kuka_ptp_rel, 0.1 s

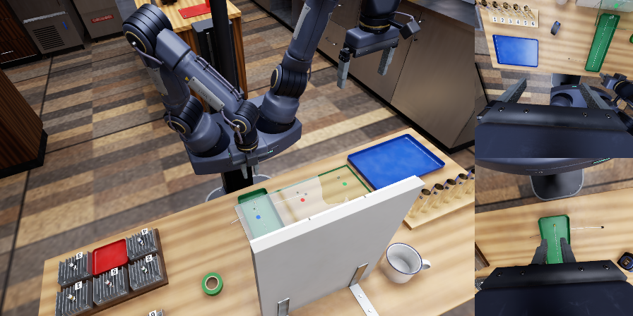R joints -43 22 -11 124 -19 46 -129, 316 -67 970, 2 0 -100, 7 100 0, 26. L joints -16 5 4 75 -20 106 15, 381 232 1262, 0 0 -100, 0 -100 0, 110. Torso joints 532. Camera 879 -248 1673, -66 17 -73, 35 93 -10

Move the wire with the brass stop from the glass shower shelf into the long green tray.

END
